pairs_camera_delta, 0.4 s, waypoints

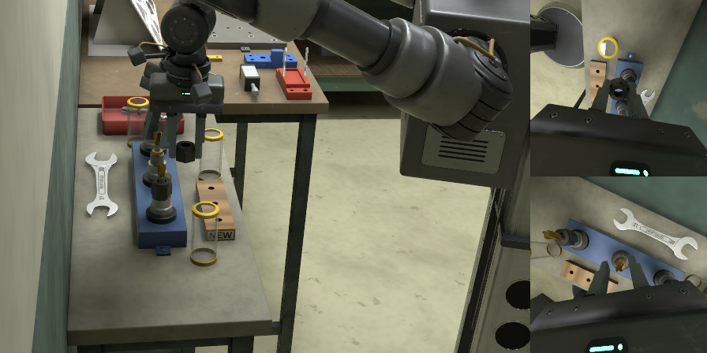R -189 -70 1477, -30 93 23, -73 -38 57, 34. L -126 -43 1331, -7 87 48, -99 -2 -11, 29. Base. Camera 786, 7 -87 -48

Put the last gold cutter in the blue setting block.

R: position x=+0 y=-59 z=-10 rotation rx=-0.5 ry=+0.5 rz=+0.6 | L: position x=-2 y=-3 z=+5 rotation rx=+0.1 ry=-1.7 rz=-1.0 grip=-29 | base forward=+0 left=+0 turn_left=+0.0
